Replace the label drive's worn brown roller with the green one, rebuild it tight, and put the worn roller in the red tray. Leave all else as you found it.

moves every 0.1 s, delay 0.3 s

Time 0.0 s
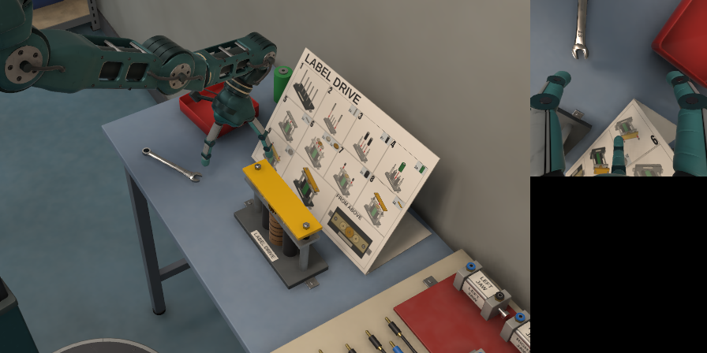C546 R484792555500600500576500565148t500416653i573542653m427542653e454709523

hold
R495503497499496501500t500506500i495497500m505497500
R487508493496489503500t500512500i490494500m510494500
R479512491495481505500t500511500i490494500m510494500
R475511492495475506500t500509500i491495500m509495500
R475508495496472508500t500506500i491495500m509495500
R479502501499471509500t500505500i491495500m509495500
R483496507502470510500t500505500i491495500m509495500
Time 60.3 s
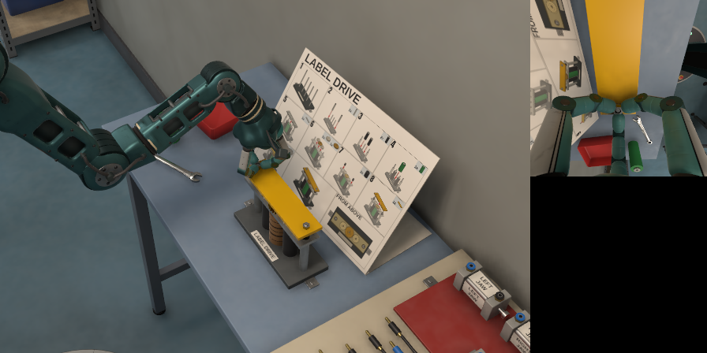C546 R497770517499600500402500518009t500488636i511506636m489506636e427730485

R501499500500515500500t500499501
hold
hold
hold
R500500500
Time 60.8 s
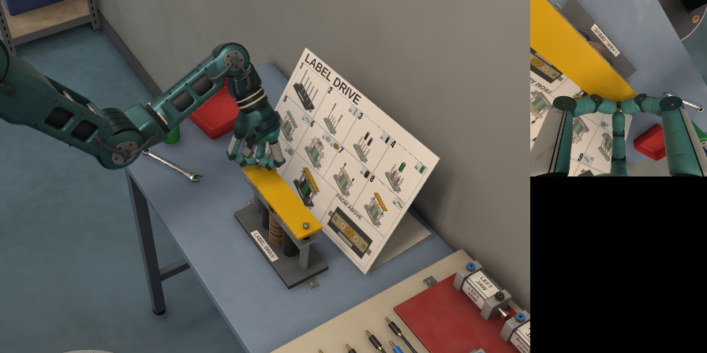C546 R498768517500600500426500567009t500487637i511506636m489506636e432725491

R500500500500507500500t500494500i505503501m495503501
R500500500500520500500
R500500500500530500500m496503500
R501500500500534500500i502501500
R501504500500527500500
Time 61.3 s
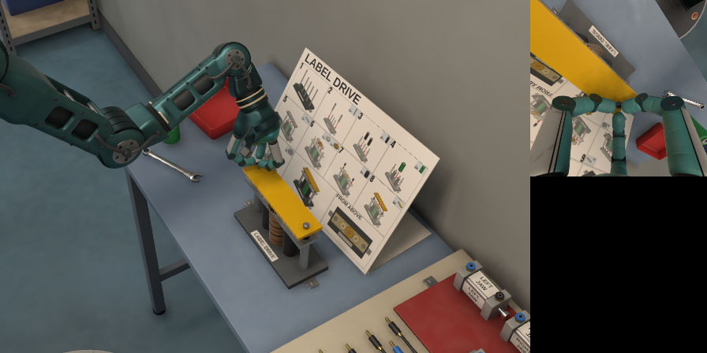C546 R497768517500600500435500576017t500483637i514508637m486508637e433724492

R500511500499514500500
R499513500
R499508500
R500502500
hold
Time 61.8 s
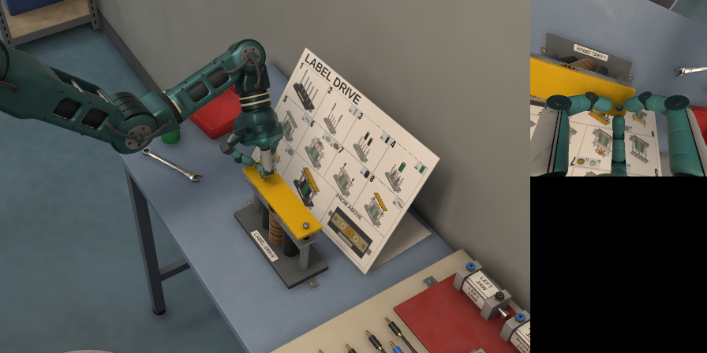C546 R497772517500600499467501594021t500481637i516509637m484509636e438720495

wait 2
Rt500506500i495497500m504498500
hold
Rm504498500
Rt500505500i495497500m504498500
Rt500500499i500500499m504498500
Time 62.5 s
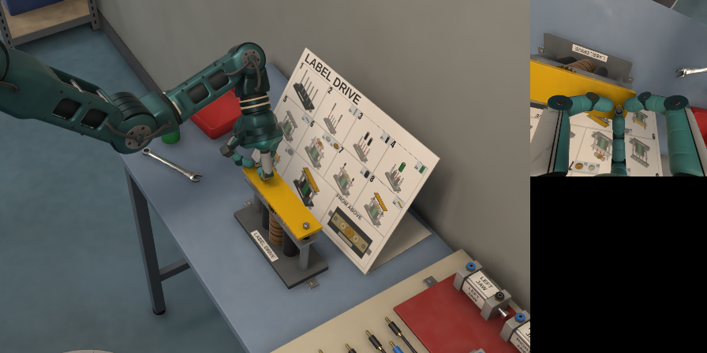C546 R497772517500600500467501594014t500485637i513508637m486508636e438720495

Rt500500499i498499498m501500499
Rt500504497i494496495m505497496
Rt500507495i489494492m508495493
R500500500500491500500i490494493
R500499500501475500500
R500499500501463500500
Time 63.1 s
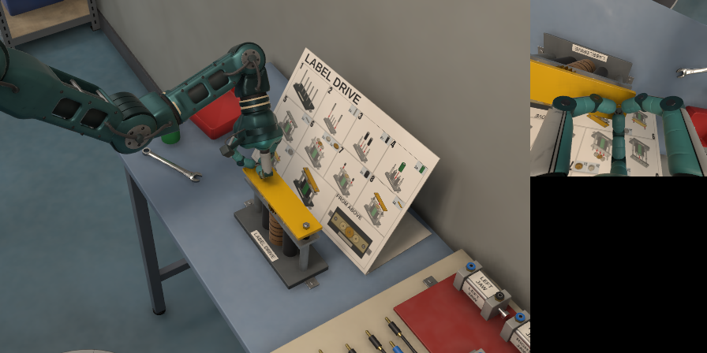C546 R497772517500600499467501594009t500488636i511506636m489506636e438720495

R500499500500458500500t500506496m508495494
R500499500499457500500t500507495i489494492m509495493
R500499500500458500500t500508495i488493491m510494492
R500500500500458500500m511494492
R500500499500458500500
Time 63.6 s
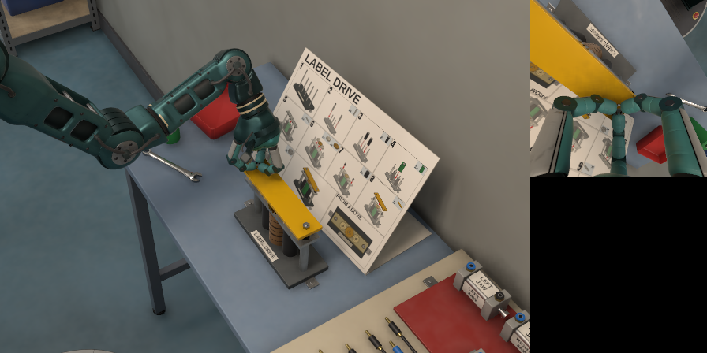C546 R497772517500600500418500557008t500488636i511506636m489506635e430727489

R500500499501458500500
R500500500501458500500
R500497500500467499500
R500491499500483499500
R495488494500497500500
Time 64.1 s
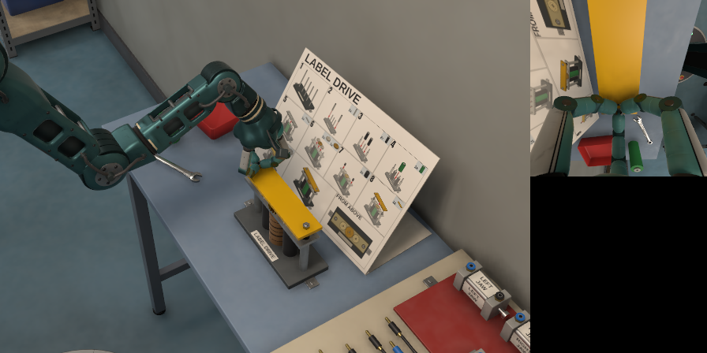C546 R497772517499600500401499485007t500488636i511506636m490506635e425731482

R488488486501505501500t500505497i492495494m507496496
R480493476500510500500i492495494
R473501466500514500500t500506496i491494493m507496495
R471510460500516501500t500507495i490493492m509495493
R474517460500517501500t500508494i489493491m510494492
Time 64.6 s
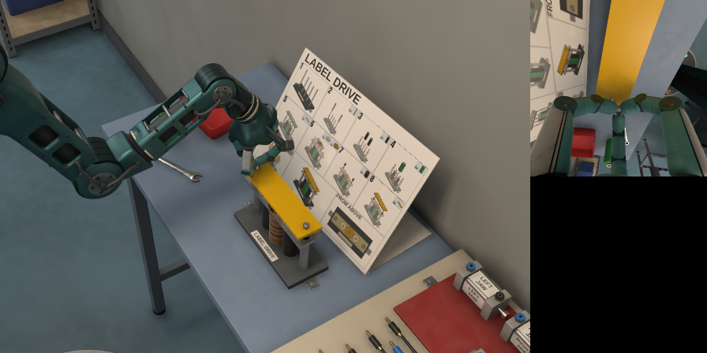C546 R493767512501600500403501477008t500488636i511506636m489506636e422734478

R480522463499518500500i488492491m511494492
R486527466499518500500t500507495i490493492m509495494
R491532469500518500500t500505497i492494494m507496496
R496536472500518501500
R501540476499518500500m507496495
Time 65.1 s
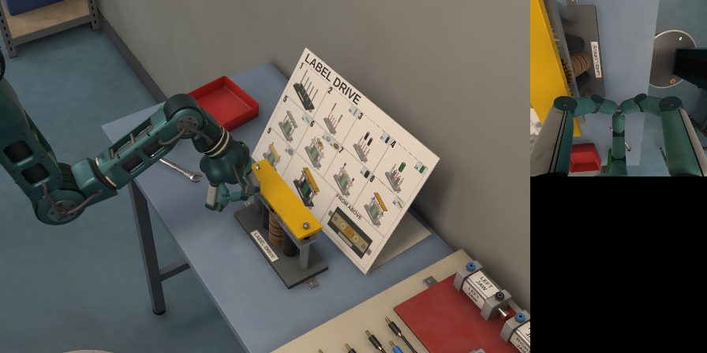C546 R481776492501600500400500508007t500488635i510506636m489506635e406739468

R507545481499517500500t500506496i491494493m508495494
R509547487499516500500t500507495i490493492m509494493
R509546493500514499500t500508495i489493491m510494492
R507539497500511499500t500508494i488492490m511493491
R503528498500506499500i488492491
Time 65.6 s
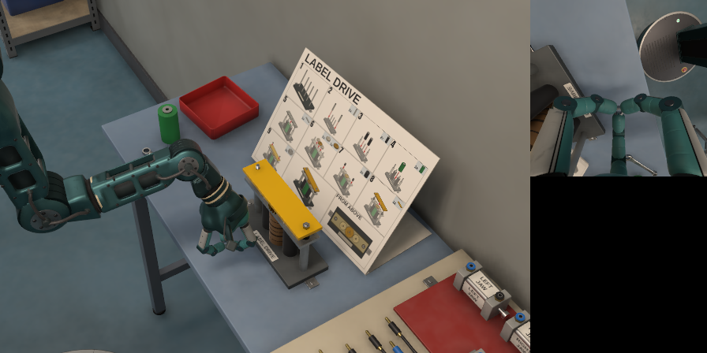C546 R482798480499600500408499539008t500488636i510506636m489506635e404739466

R501515500500503499500m510494492
R499506500t500507496i490493492m509495494
R500501500t500505497i492494494m507496496
Ri492494494
Ri492494494
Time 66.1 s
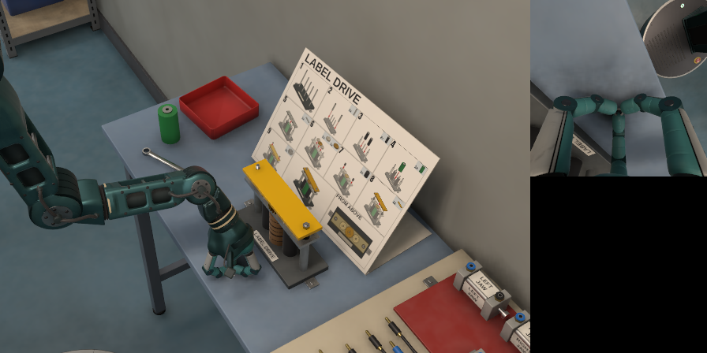C546 R484811479500600500413500549007t500488635i510506636m489506635e407739467

Rt500507496i491494493m509495494
Rt500506496i492494494m508495494
Rt500507495i490493493m509494493
Rt500506496i492494494m508495494
Rt500503498i496497497m504497497
Rt500500501i499500500m500500501
